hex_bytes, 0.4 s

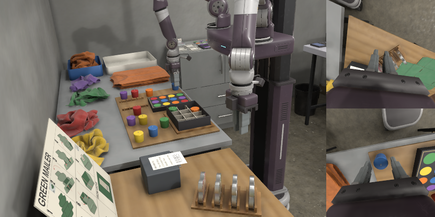R 20 582 1673, 0 100 0, 26 -1 -97, 56. L 208 476 879, 1 100 -1, 45 -1 -89, 16. Base. Camera 634, -3 40 91, 100 8 0

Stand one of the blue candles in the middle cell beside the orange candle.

80280380E800800800D4D800800800800800800D35800800800
